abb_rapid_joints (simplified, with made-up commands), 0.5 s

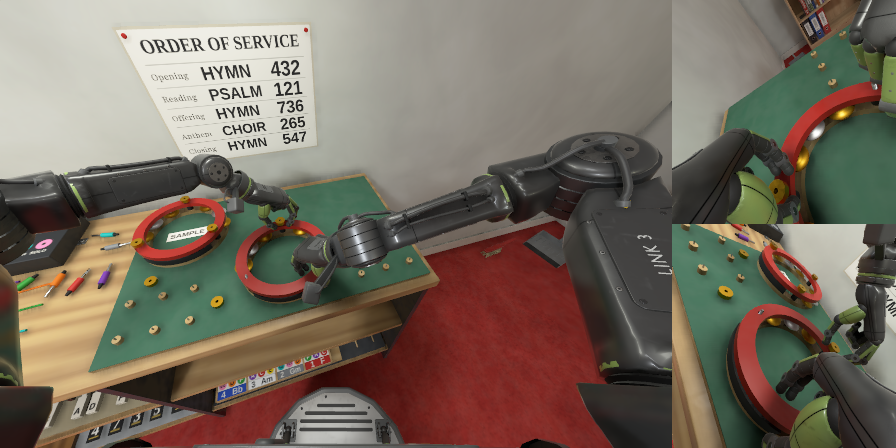R joints 101 21 -112 121 52 -48 65, 380 54 57, 4 0 -100, 59 80 3, 44, tips 15 17 125, 24 76 125, 7 76 125, -10 40 65, -21 40 58. L joints 98 46 -110 90 113 -42 -27, 538 157 67, 0 0 -100, -49 87 0, 27, tips 16 -31 122, 23 -68 124, 6 -78 124, -10 -41 64, -21 -39 58. Torso joints 345. Base. Head 0 46. Camera 104 1 515, 70 0 -72, 0 -100 0
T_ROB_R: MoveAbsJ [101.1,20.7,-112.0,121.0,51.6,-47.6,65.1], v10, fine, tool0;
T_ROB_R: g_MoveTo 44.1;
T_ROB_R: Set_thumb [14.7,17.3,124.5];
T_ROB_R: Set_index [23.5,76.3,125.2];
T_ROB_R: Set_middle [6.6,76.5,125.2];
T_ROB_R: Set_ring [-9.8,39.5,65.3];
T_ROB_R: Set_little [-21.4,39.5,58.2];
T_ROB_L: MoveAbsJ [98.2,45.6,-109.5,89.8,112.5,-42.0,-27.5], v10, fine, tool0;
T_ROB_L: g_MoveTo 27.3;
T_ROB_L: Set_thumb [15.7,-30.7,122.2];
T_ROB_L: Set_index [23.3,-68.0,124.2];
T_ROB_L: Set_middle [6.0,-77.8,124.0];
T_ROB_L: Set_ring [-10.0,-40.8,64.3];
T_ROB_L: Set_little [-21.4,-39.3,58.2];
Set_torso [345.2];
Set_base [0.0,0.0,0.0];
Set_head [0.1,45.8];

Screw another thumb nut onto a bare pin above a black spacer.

T_ROB_R: MoveAbsJ [101.9,20.8,-111.4,122.0,52.3,-48.4,65.4], v20, fine, tool0;
T_ROB_R: Set_thumb [14.8,17.9,124.6];
T_ROB_R: Set_index [23.5,76.9,125.6];
T_ROB_R: Set_middle [6.6,76.3,125.1];
T_ROB_R: Set_ring [-9.8,40.5,66.3];
T_ROB_R: Set_little [-20.8,38.7,59.9];
T_ROB_L: MoveAbsJ [101.6,46.6,-110.6,91.0,110.0,-42.6,-19.7], v50, fine, tool0;
T_ROB_L: g_MoveTo 38.9;
T_ROB_L: Set_thumb [15.4,-19.7,124.2];
T_ROB_L: Set_index [23.3,-73.0,125.2];
T_ROB_L: Set_middle [6.1,-72.9,125.3];
T_ROB_L: Set_ring [-10.0,-40.1,66.1];
T_ROB_L: Set_little [-21.4,-39.3,59.2];
Set_base [-0.1,0.0,0.0];
